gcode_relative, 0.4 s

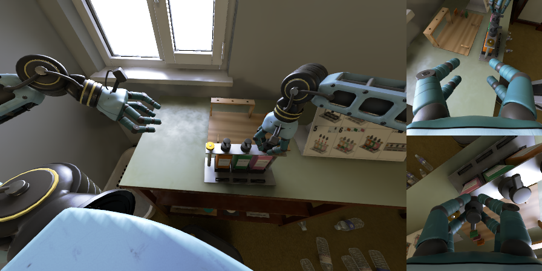R 454 -39 159, 0 -1 -100, 11 99 -1, 10, tips 19 -13 131, 19 13 131, -19 13 131, -19 -15 131. L 329 302 251, 48 -60 -64, -78 -62 1, 49, tips 18 33 131, 19 -32 131, -19 -33 131, -19 33 131. Base. Camera 122 35 533, 57 28 -77, 44 -90 0

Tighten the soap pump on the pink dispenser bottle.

T1 G91 G1 X-0.1 Y0.1 Z38.6 A0.1 B-0.1 C3.3 S25.7
T1 M100 (thumb) 0.2 -7.7 0.6
T1 M100 (index) 0.0 7.7 0.6
T1 M100 (middle) 0.0 8.2 0.4
T1 M100 (ring) 0.0 -7.3 0.4
T2 G91 G1 X0.0 Y0.0 Z0.0 A0.0 B0.0 C0.0 S50.2
